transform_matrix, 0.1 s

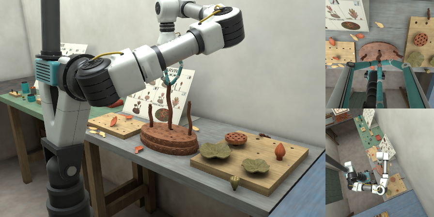R 486 -18 270, 0 -1 -100, -39 -92 1, 9, tips 0 -11 198, 9 5 199, -10 5 199. Base. Camera -327 -885 543, 63 71 -31, 74 -67 -4
matrix: 0.921 -0.390 -0.001 0.486 -0.390 -0.921 -0.008 -0.018 0.002 0.008 -1.000 0.270; gripper: 0.009; thumb: 0.000 -0.011 0.198; index: 0.009 0.005 0.199; middle: -0.010 0.005 0.199
base: 0.000 0.000 0.000

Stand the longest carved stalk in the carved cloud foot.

matrix: 0.921 -0.389 -0.001 0.487 -0.389 -0.921 -0.007 -0.019 0.002 0.007 -1.000 0.270; gripper: 0.000; thumb: 0.000 0.003 0.193; index: -0.010 -0.006 0.191; middle: 0.009 -0.006 0.191
